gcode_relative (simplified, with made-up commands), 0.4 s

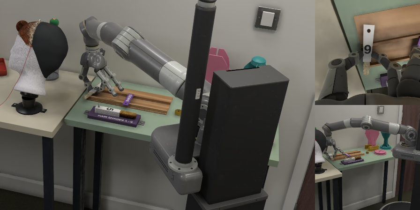R 763 172 31, -7 -6 -100, -74 -67 10, 21, tips 0 -24 176, 30 119 162, 0 20 178, -30 119 162. Base. Camera -1078 771 1059, 78 -39 -49, -40 -91 9

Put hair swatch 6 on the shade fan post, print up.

G91 G1 X-0.9 Y0.2 Z21.7 A0.0 B0.0 C0.5 S6.0
M100 (index) 0.0 -10.8 7.1
M100 (ring) 0.0 -10.8 7.1
